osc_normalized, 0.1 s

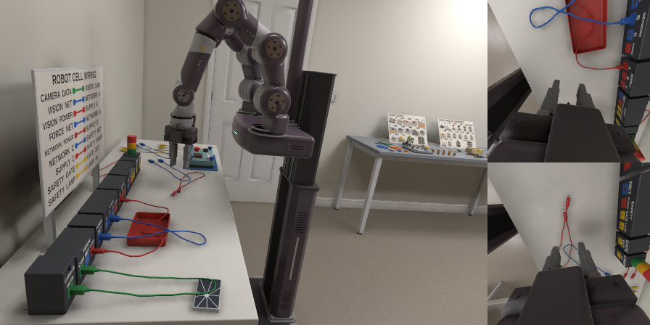R 352 -38 1002, 1 0 -100, 100 -2 1, 36. L 345 216 999, -1 0 -100, 93 -36 -1, 36. Base. Camera 305 1198 1322, -16 -94 -29, -98 14 12

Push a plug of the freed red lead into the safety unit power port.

[-0.002, 0.028, -0.123, 0.000, 0.000, 0.000, 0.22, -0.007, -0.040, -0.098, 0.000, 0.000, 0.000, 0.24, 0.000, 0.000, 0.000]
